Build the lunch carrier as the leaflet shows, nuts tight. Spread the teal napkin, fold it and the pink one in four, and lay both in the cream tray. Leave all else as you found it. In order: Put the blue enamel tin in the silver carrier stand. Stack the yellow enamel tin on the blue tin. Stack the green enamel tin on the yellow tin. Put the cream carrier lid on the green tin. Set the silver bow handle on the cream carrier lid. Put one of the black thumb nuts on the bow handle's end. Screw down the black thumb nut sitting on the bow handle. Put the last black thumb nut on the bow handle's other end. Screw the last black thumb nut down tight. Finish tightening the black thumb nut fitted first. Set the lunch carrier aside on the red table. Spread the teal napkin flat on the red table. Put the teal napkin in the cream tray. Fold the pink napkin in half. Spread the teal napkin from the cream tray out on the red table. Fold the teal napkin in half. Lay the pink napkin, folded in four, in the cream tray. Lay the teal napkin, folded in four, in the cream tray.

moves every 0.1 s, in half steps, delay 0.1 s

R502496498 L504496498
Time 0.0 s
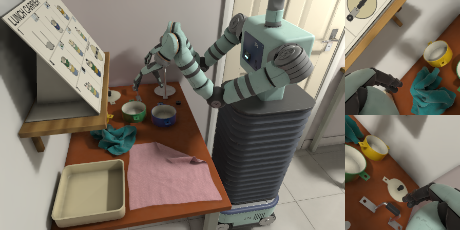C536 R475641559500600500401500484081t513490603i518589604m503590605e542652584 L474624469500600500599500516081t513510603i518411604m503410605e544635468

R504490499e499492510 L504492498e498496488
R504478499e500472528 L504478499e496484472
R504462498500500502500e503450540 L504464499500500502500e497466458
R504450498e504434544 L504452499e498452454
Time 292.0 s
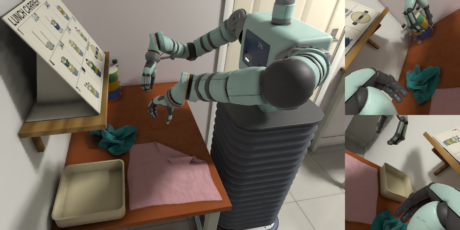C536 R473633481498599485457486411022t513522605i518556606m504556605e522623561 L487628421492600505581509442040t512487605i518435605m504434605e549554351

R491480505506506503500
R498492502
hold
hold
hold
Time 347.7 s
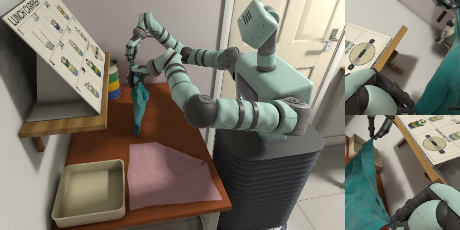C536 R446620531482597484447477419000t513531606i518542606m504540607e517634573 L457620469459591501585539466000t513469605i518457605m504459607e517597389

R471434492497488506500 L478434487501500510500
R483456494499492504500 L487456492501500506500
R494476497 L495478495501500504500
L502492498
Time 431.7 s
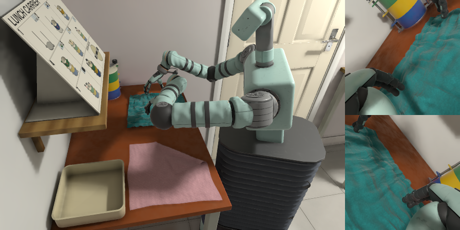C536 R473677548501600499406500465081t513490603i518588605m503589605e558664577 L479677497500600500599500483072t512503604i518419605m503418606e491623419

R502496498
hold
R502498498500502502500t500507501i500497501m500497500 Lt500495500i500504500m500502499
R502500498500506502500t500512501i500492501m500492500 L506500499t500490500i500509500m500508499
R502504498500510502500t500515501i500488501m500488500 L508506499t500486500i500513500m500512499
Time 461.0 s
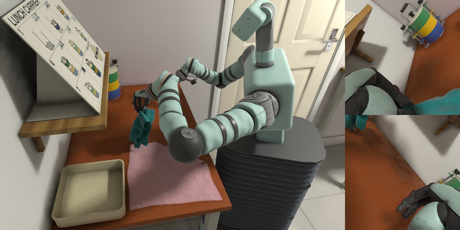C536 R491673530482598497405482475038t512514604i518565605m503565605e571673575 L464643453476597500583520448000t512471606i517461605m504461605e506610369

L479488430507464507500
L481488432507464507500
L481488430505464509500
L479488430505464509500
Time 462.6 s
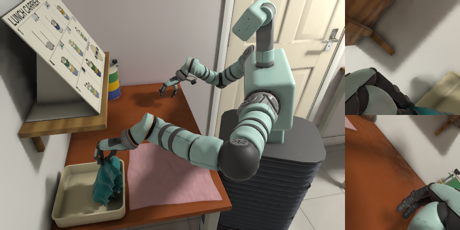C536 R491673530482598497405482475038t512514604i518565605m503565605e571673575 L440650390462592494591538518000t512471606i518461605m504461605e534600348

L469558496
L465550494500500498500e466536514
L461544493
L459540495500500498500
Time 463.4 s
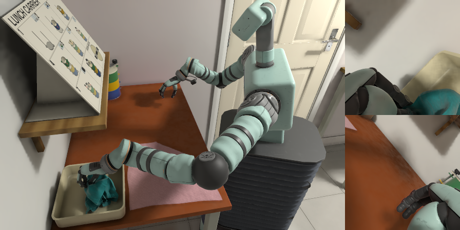C536 R491673530482598497405482475038t512514604i518565605m503565605e571673575 L423673386466594494592535518000t512471606i518461605m504461605e521616354

L461536493500500498500
L467532494
L475524497
L488510500500500500500
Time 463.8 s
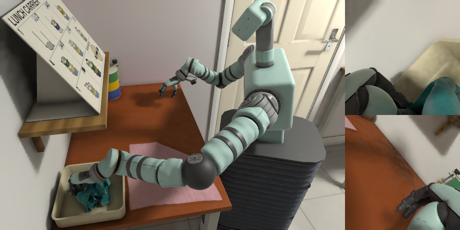C536 R491673530482598497405482475038t512514604i518565605m503565605e571673575 L414681385467594494593533518000t512471606i518461605m504461605e515624359

L498500500
hold
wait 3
L502494502
hold
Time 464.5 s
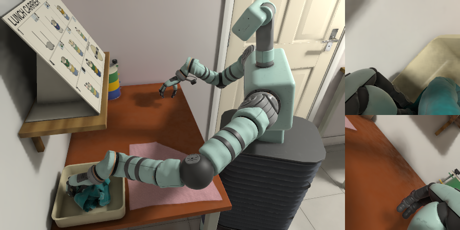C536 R491673530482598497405482475038t512514604i518565605m503565605e571673575 L413682384467594494593533518000t512471606i518461605m504461605e514625361

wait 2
Lt501491497i500503499m500499500
Lt501500498i501493501m500490501
L502494502t501509499i500483502m500484501
Lt501513499i500482500m500482500
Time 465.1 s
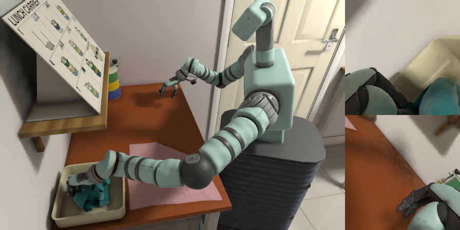C536 R491673530482598497405482475038t512514604i518565605m503565605e571673575 L413682384467594494593533518000t512471605i518460605m504459605e514625361

Li499481499m500486499
Lt500507500i500488499m500490500
hold
Li500498500
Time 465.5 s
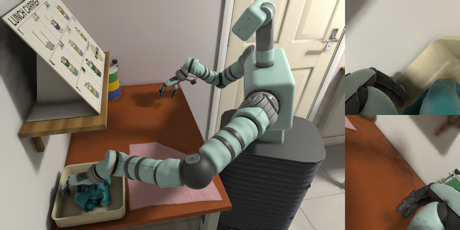C536 R491673530482598497405482475038t512514604i518565605m503565605e571673575 L413682385467594494593533518030t513482604i518440605m504441605e514625361

Lm500499500
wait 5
L504494501
hold
L504488501
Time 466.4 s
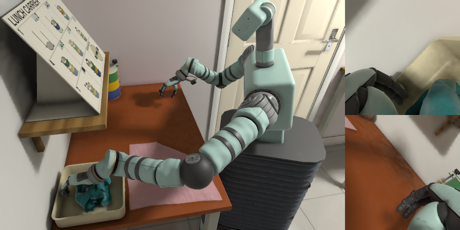C536 R491673530482598497405482475038t512514604i518565605m503565605e571673575 L413682385467594494593533518033t513483604i518438605m504438605e514625361

L508478501500500502500
L514466502499500504500
L519454504499500504500
L519446504499500504500
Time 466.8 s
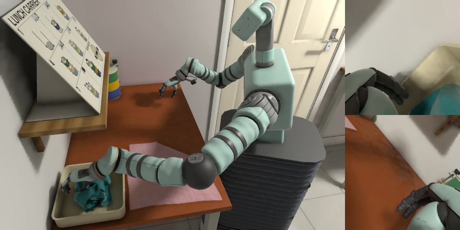C536 R491673530482598497405482475038t512514604i518565605m503565605e571673575 L415678385466594494592535518033t513483604i518438605m504438605e515623359

L519444504499500506500e511470489
L517452504
L515464504500500502500
L510474503500500502500
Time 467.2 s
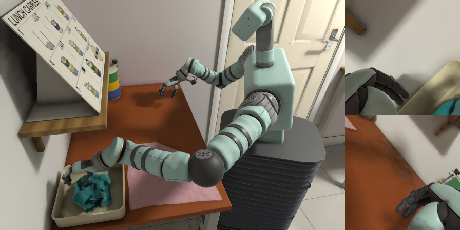C536 R491673530482598497405482475038t512514604i518565605m503565605e571673575 L418666386463592493591538518033t513483604i518438605m504438605e519616356

hold
hold
hold
L518492502500500498500
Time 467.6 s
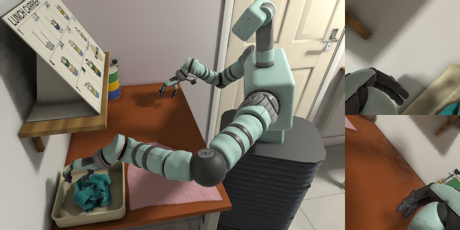C536 R491673530482598497405482475038t512514604i518565605m503565605e571673575 L419664386462592493590539518033t513483604i518438605m504438605e520615355

L537486503499500496500
L555480505501500494500
L567476504501502492500
L575476505501502490500
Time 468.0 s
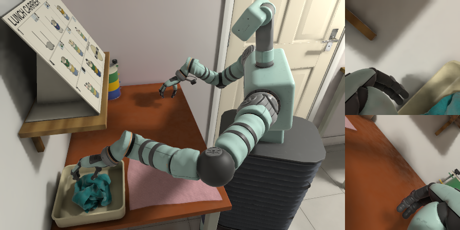C536 R491673530482598497405482475038t512514604i518565605m503565605e571673575 L428662386465593494592536518033t513483604i518438605m504438605e524611352

L575478505502504486500
L575480501502508482500
L576482498501512480500
L576486496503516475500
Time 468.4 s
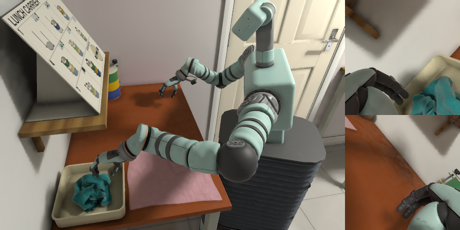C536 R491673530482598497405482475038t512514604i518565605m503565605e571673575 L444658387475597496596525514033t513483604i518438605m504438605e533602348

L576488494503518473500
L572488495503516475500
L564488496501514478500
L548492498502512482500
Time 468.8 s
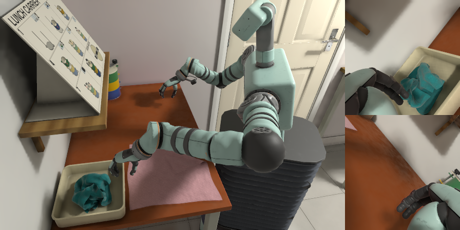C536 R491673530482598497405482475038t512514604i518565605m503565605e571673575 L460656386492600499600508503033t513483604i518438605m504438605e545591347

L532494500502508488500
L518496500501504494500
hold
L502496500
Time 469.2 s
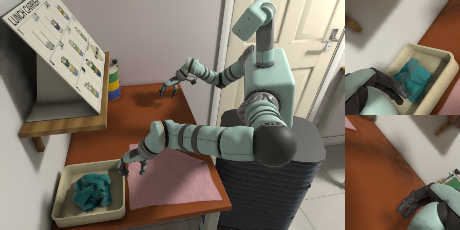C536 R491673530482598497405482475038t512514604i518565605m503565605e571673575 L466656386499600500600501498033t513483604i518438605m504438605e550588347

hold
L500496500t500503500i500497500m500497500
L487502492498498502500t500506500i500495500m500494500
L471510481499494504500t500505500i500495500
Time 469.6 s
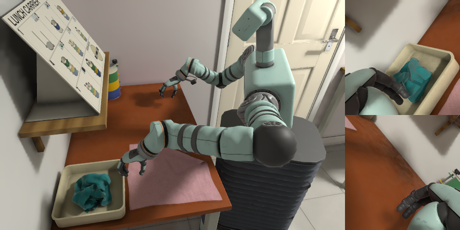C536 R491673530482598497405482475038t512514604i518565605m503565605e571673575 L466656385499600500600501498035t513484604i518437605m504437605e550588347

L459514475499492506500
L452516472499492508500m500499500
L450516470499490508500
L450516472499490508500
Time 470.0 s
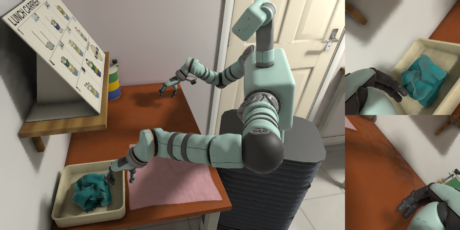C536 R491673530482598497405482475038t512514604i518565605m503565605e571673575 L456660379495600499600505504044t513488604i518433605m504432605e544592347

L459514477499492508500
L469510482499494506500
L485502490
hold
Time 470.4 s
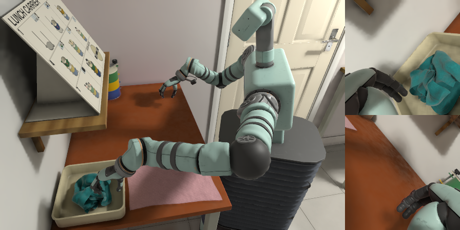C536 R491673530482598497405482475038t512514604i518565605m503565605e571673575 L447663374491600499599509509044t513489604i518433605m504432605e539597347

hold
hold
R505496493500496498500t500501500 L511496505498506500500
R508496485500490498500t501505500i500497500m500498500 L517496510498514500500
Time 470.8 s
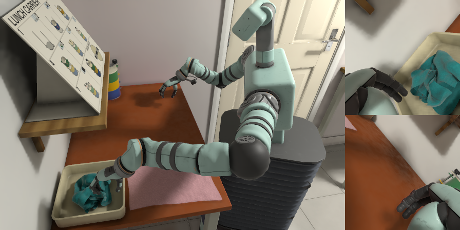C536 R492673530482598497405482475038t512514604i518565605m503565605e571673575 L447663374491600498599509509044t513489604i518433605m504432605e539598347

R511494476501484496500t500501500i500499500m500499500 L526494515500524498500
R514494468503480494500 L533492520499532496500
R516494464503478494500 L537492521499536496500
R516494464503476494500 L537494521499538496500
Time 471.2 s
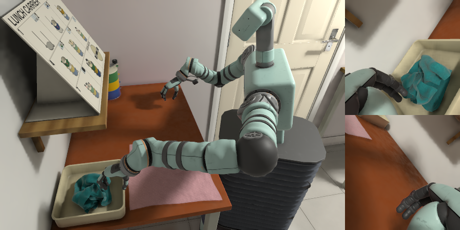C536 R494673524486599497408486465035t513516604i518563605m503563605e568672575 L452662377492600499599508492044t513489604i518433605m504432605e542595347

R515492462501476494500 L537494523499538496500
R515492462501476494500 L537492523498538496500
R518494463503476494500 L537492523498538496500
R518494463503478494500e474494487 L537494523499538496500
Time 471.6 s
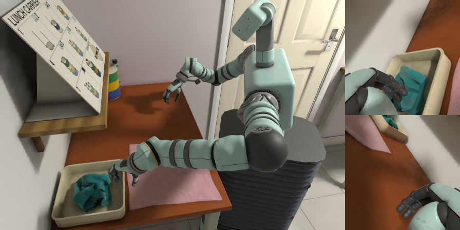C536 R497672515492600497416492446036t513515604i518564605m503563605e563669575 L461662383495600500592505461044t513489604i518433605m504432605e546591347

R515494462501478494500 L539494523499538494500
R515494462501476494500 L539492521499538494500
R516492464503478494500 L535494522499538496500
R514494468503480494500 L533494522500534498500
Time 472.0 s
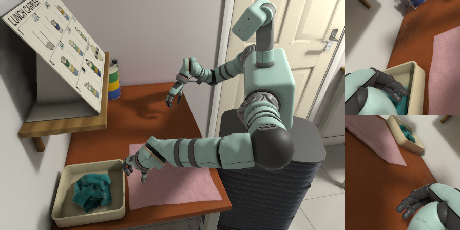C536 R501671506497600499426497432036t513515604i518564605m503563605e557667572 L468661387498600500577501437044t513489604i518433605m504432605e549589347

R511494476501484496500 L526494517500526498500
R510494485500490498500 L517494510500516498500
R505496493 L511496505500508498500
R504498498500498500500
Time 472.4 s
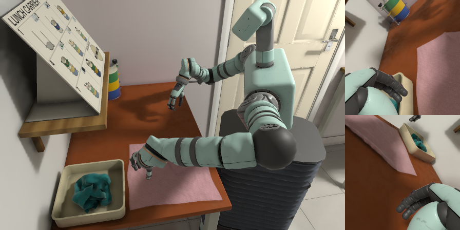C536 R503670502500600500433500425036t513515604i518564605m503563605e553665571 L473661390499600500565500424044t513489604i518433605m504432605e550589346

hold
L502496502
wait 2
R502496504
hold
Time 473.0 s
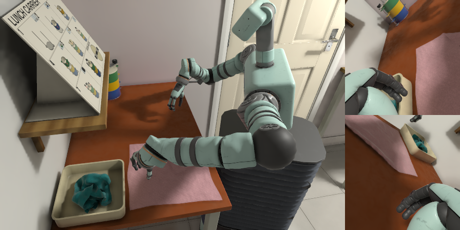C536 R503670501500600500434500425036t513515604i518564605m503563605e552665571 L473661390500600500565500424044t513489604i518433605m504432605e550589346

hold
R502498502
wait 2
L502496504
L499496508 B500501502
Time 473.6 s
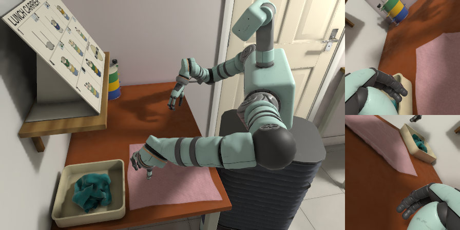C536 R503670502500600500434500425036t513515604i518564605m503563605e552665571 L473661390500600500565500424044t513489604i518433605m504432605e550589346

L498498514498502500500 B499503504
L496498519498504500500 B498504506
L495496525500504500500 B498506507
L492496533502504500500 B498507509
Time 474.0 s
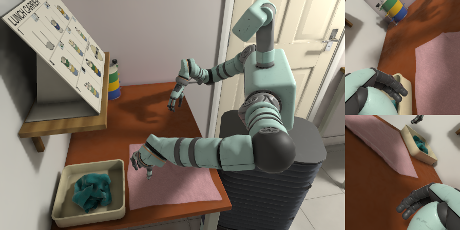C536 R502670499500600500435500424036t513515604i518564605m503563605e552665569 L473661391500600499565499424044t513489604i518433605m504432605e549590345

L489498538500504500500 B498508511
L487498544500504500500 B497509513
L488496550500506502500 B497511514
L489496554500506502500 B497512516
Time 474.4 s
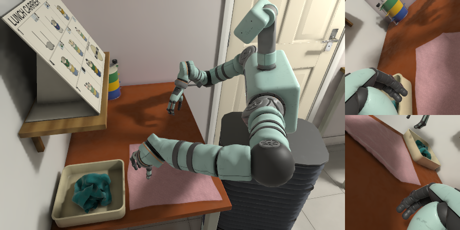C536 R501671492500600500438500422036t513515604i518564605m503563605e548665564 L473661391501600499565499424044t513489604i518433605m504432605e548594340

L485496556500506500500 B496512517
L482498561500508500500e449526513 B495513518
L482494567500508502500 B495514519
L483494569500508502500 B496514520
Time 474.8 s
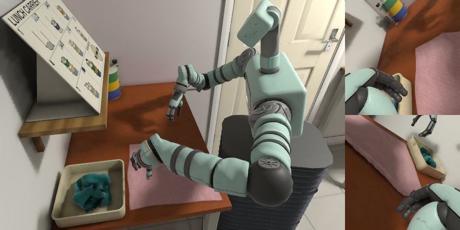C536 R501670480500600500442500419036t513515604i518564605m503563605e544665555 L473661391500600499565499424044t513489604i518433605m504432605e546600332

L481498571502508500500 B496515521
L479498573502508500500 B495516521
L481496573500510500500 B495516521
L483496573500510502500 B495515522
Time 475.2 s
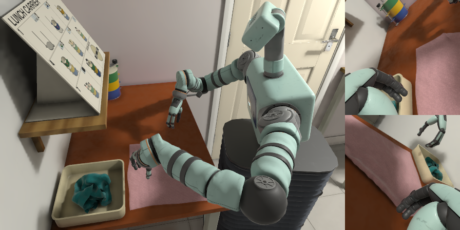C536 R500671467500600500447500415036t513515604i518564605m503563605e539665544 L473661391501600500565499424044t513489604i518433605m504432605e542605326

L481496573500508502500 B495515522
L481496573500508500500 B495516521
L481496571500508500500 B495516521
L481496569500508502500 B495515520
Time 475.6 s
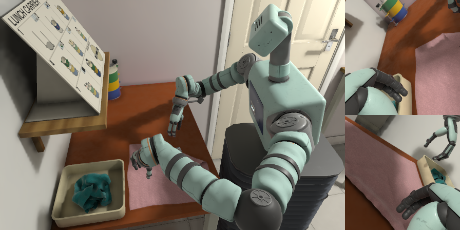C536 R502670453500600500453500412036t513515604i518564605m503563605e535665533 L473660391501600499565499424044t513489604i518433605m504432605e539610322

L482496567500508502500e451508541 B495514520
L484496565500508502500 B496514519
L484496563500506502500 B496513518
L483498557500506500500 B496512516
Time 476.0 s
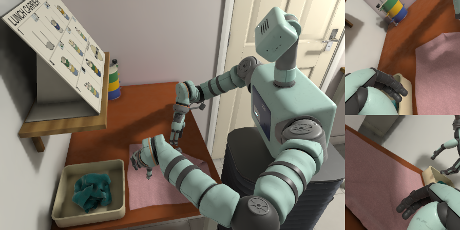C536 R503670441500600500458500409036t513515604i518564605m503563605e531665522 L473660391500600499565499424044t513489604i518433605m504432605e538612320

L486498552500506500500 B496511515
L490496548500506502500 B497510514
L491496541500504502500 B498509512
L490496535500504500500 B498508510
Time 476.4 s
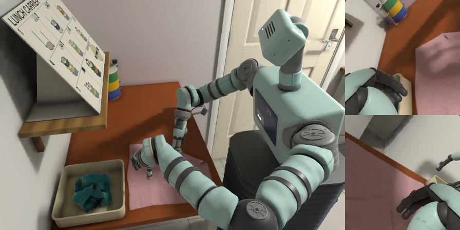C536 R505670431500600500462500407036t513515604i518564605m503563605e529665513 L473661391500600499565499424044t513489604i518433605m504432605e537614319

L492496529 B498506509
L495496525500502500500 B498505507
L498496518500502502500 B499504505
L500496512 B499502503
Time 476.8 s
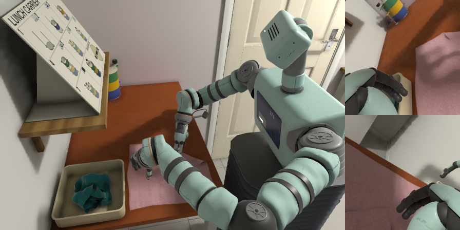C536 R506670425500600500465500406036t513515604i518564605m503563605e528665508 L473661391500600499565499424044t513489604i518433605m504432605e537614319

hold
hold
hold
hold
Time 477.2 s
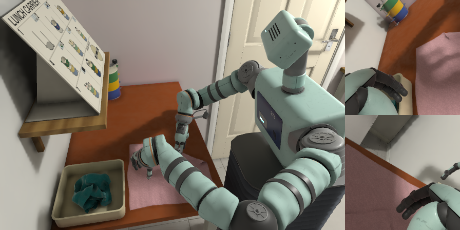C536 R506670425500600500465500406036t513515604i518564605m503563605e528665507 L473660391500600499565500424044t513489604i518433605m504432605e537614319

hold
R499516492
R496536486
R494546483
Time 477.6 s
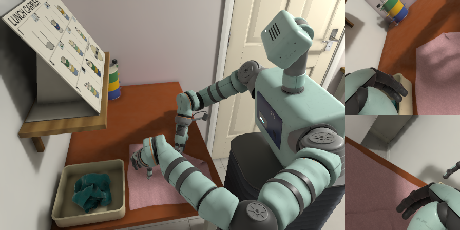C536 R506673424500600500465500406036t513515604i518564605m503563605e529666506 L473660391500600499565500424044t513489604i518433605m504432605e537614319

R494548481498500500500
R496540486
R501528494e523524489
R502518498
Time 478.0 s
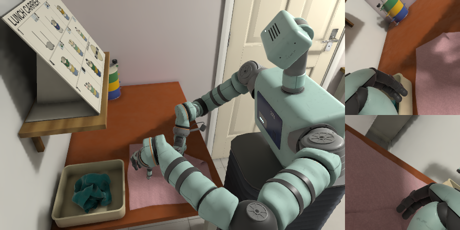C536 R504683420500600499465500406036t513515604i518564605m503563605e533672503 L473660391500600499565500424044t513489604i518433605m504432605e537614319

R502512500
R502506502
hold
hold
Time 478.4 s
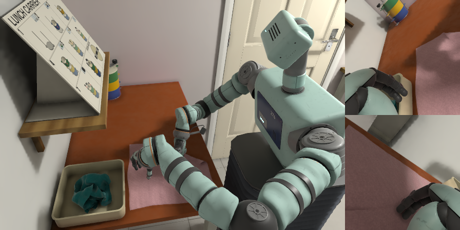C536 R504686420500600499465499406036t513515604i518564605m503563605e536675503 L473660391500600499565500424044t513489604i518433605m504432605e537614319

hold
hold
R500498500
R500498498
hold
R502496500
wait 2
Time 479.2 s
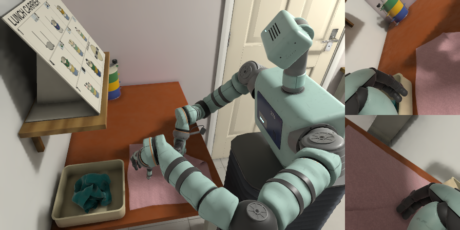C536 R504686420500600499465499406036t513515604i518564605m503563605e536675502 L473660391500600499565500424044t513489604i518433605m504432605e537614319

Rt500504500i500495500m500495500
hold
Rt500504500m500495500
Rt500504500i500496500m500495500
Rt500504500i500496500m500495500
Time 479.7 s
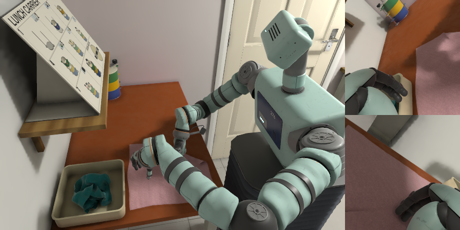C536 R504686420500600499465499406027t513519604i518559605m503558605e536675502 L473660391500600499565500424044t513489604i518433605m504432605e537614319

Ri500496500m500495500
Rt500504500i500496500m500495500
Rt500504500i500496500m500495500
Rt500504500i500496500m500495500
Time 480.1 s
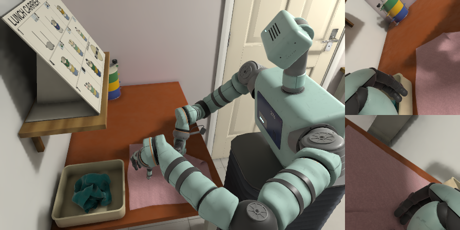C536 R504686420500600499465499406018t513523604i518554605m503553605e536675502 L473660391500600499565500424044t513489604i518433605m504432605e537614319

Rt500504500i500495500m500494500
Rt500504500i500495500m500494500
Rt500504500i500495500m500494500
Rt500504500i500495500m500494500
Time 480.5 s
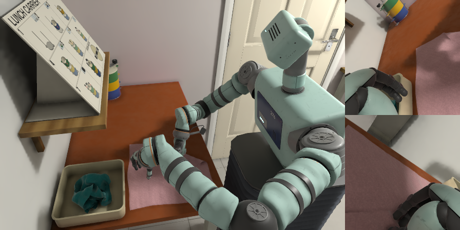C536 R504686420500600499465499406008t513527604i518549605m503546606e536675502 L473660391500600499565500424044t513489604i518433605m504432605e537614319

Rt500504500i500495500m500494500
Rt500504500i500495500m500494499
Rt500505500i500495499
Rt500506500i500494499
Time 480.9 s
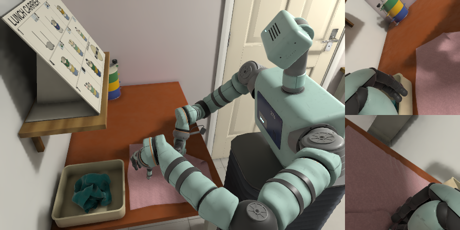C536 R504686420500600499465499406000t513530605i518545606m503540606e536675502 L473660391500600499565500424044t513489604i518433605m504432605e537614319

Rt500507499i500494498
Rt500508499
Rt500507498i499499500m500496499
Rt500509497i499498499m501496498
hold
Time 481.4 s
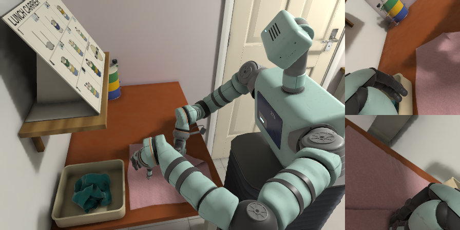C536 R504686420500600499465499406000t513533606i518541605m503540606e536675502 L473660391500600499565500424044t513489604i518433605m504432605e537614319

Rm501496498
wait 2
R507484505
R509468511
R508462513
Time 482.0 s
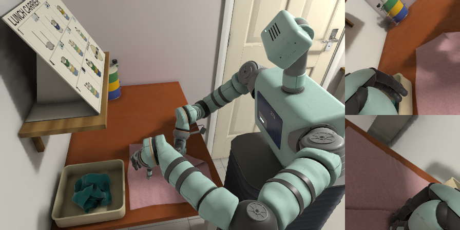C536 R505685420500600499465499406000t513533605i518541605m504540606e536674503 L473661391500600499565500424044t513489604i518433605m504432605e537615319

R507466511
R507480507
R504492503
hold
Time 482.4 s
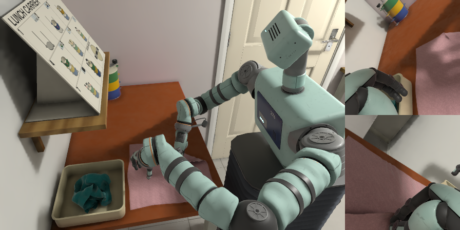C536 R506679422500600499465499406000t513533605i518541605m504540606e533671505 L473660391500600499565500424044t513489604i518433605m504432605e537614319

hold
hold
R510488513504498499500
R518478528510496497500
R523474539516496496500
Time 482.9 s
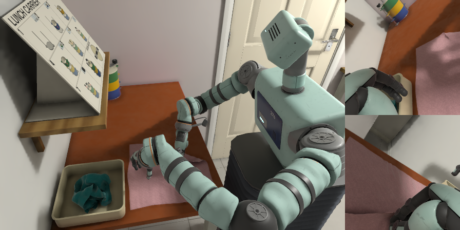C536 R506678423500600500465500406000t513533605i518541605m504540606e532670506 L473660391500600499565500424044t513489604i518433605m504432605e537614319

R528476545517496494500e480462531
R532488548517494494500
R533500550517494494500
R530508549515496494500
